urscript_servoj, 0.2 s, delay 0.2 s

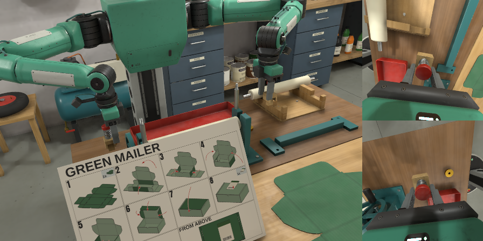R joints 91 57 -99 119 -94 82 -28, 496 -261 882, -1 0 -100, -100 0 1, 39. L joints 94 57 -96 110 91 -87 143, 547 293 924, -1 0 -100, 100 0 -1, 39. Torso joints 582. Base. Camera 1369 -317 1420, -82 28 -51, 36 93 -8
servoj([1.5895, 0.9989, -1.7342, 2.0783, -1.6327, 1.4389, -0.4915]) # right
rq_move(164) # right
servoj([1.6397, 0.9930, -1.6774, 1.9175, 1.5906, -1.5176, 2.4973]) # left
rq_move(165) # left
set_torso([0.582])
set_base([0.000, 0.000, 0.0000])

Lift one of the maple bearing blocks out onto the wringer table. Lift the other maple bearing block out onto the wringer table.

servoj([1.5368, 0.9839, -1.7888, 2.0589, -1.7068, 1.3629, -0.4826]) # right
rq_move(252) # right
servoj([1.5480, 0.9805, -1.7487, 1.8978, 1.4937, -1.3921, 2.5016]) # left
rq_move(254) # left
set_torso([0.578])
set_base([0.000, 0.000, 0.0001])
